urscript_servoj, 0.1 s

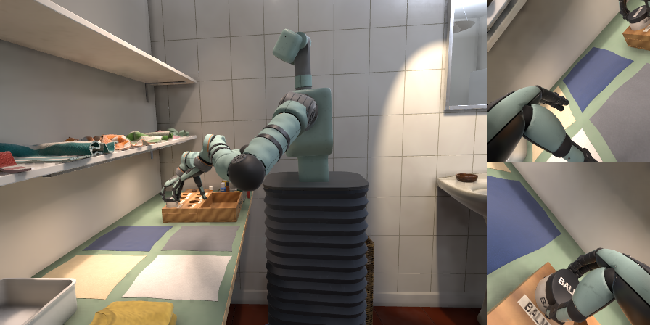R joints 50 13 -37 63 40 -72 51, 601 -50 97, 0 0 -100, 98 21 0, 48, tips 13 9 105, 18 69 105, 4 69 106. L joints 25 57 -36 133 61 -106 99, 398 232 183, 0 0 -100, -100 -10 0, 81, tips 13 10 103, 18 -89 104, 3 -90 105. Torso joints 343. Base. Camera 14 1196 438, 19 -97 -14, -98 -19 -4
servoj([0.8711, 0.2211, -0.6541, 1.0946, 0.7031, -1.2514, 0.8958]) # right
rq_move(105) # right
set_thumb([0.013, 0.009, 0.105]) # right
set_index([0.018, 0.069, 0.105]) # right
set_middle([0.004, 0.069, 0.106]) # right
servoj([0.4384, 1.0003, -0.6224, 2.3207, 1.0662, -1.8498, 1.7336]) # left
rq_move(0) # left
set_thumb([0.013, 0.010, 0.103]) # left
set_index([0.018, -0.089, 0.104]) # left
set_middle([0.003, -0.090, 0.105]) # left
set_torso([0.343])
set_base([0.000, 0.000, 0.0000])

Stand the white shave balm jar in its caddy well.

servoj([0.8669, 0.2191, -0.6577, 1.0848, 0.6949, -1.2352, 0.8910]) # right
rq_move(152) # right
set_thumb([0.014, 0.025, 0.103]) # right
set_index([0.017, 0.060, 0.105]) # right
set_middle([0.003, 0.061, 0.104]) # right
